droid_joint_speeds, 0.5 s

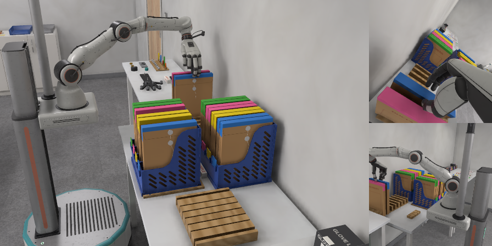R joints -16 53 43 -75 117 68, 773 68 339, 1 0 -100, -2 -100 0, 36, tips 21 38 177, 34 95 178, 9 96 178, -14 57 94, -31 56 84. Torso joints 593. Base. Camera 111 -1868 958, 27 87 -42, 96 -30 0

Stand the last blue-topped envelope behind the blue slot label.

[0.00, -0.01, 0.05, 0.03, -0.05, 0.05, 0.74, 0.000, 0.003, 0.000, 0.000, -0.004, 0.000, 0.000, -0.004, 0.000, 0.000, 0.000, 0.000, 0.000, 0.000, 0.000, 0.000, 0.000, 0.000, 0.000]
